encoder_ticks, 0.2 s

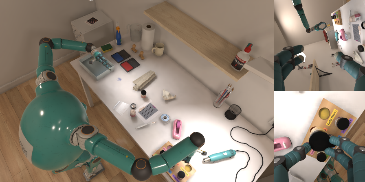R joints 98 102 -78 72 -74 88 -37, 468 -600 176, 0 0 -100, -87 -50 0, 29, tips 0 -24 144, 12 27 147, -12 17 145. L joints 72 90 -60 103 9 59 51, 468 170 257, 0 -100 0, 34 0 -94, 60, tips 0 39 145, 12 -38 146, -12 -38 147. Torso joints 401. Base. Camera 15 -662 1305, 38 42 -82, 77 -64 3
3157,3209,1157,2867,1201,3044,1630,29,0,-24,144,12,27,147,-12,17,145,2864,3068,1360,3220,2156,2720,2628,60,0,39,145,12,-38,146,-12,-38,147,401,0,0,2048

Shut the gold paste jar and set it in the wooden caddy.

3158,3209,1157,2868,1201,3044,1631,14,0,5,131,12,-3,135,-12,3,140,2864,3068,1360,3220,2156,2721,2628,60,0,39,145,12,-38,146,-12,-39,146,401,1,-8,2048
